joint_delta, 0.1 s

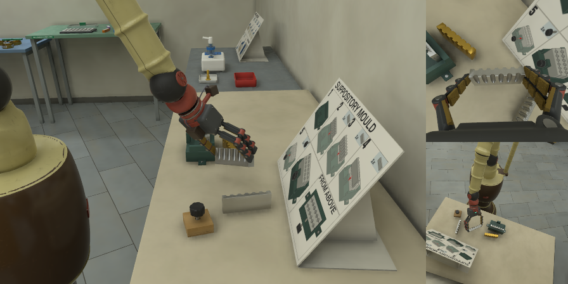R joints 18 0 48 105 113 17 18, 598 -104 966, 60 9 -80, 49 -83 27, 120. Torso joints 262. Base. Camera 280 -896 1426, 28 85 -45, 94 -33 -2

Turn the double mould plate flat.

R537509516500517586516488 B500500500
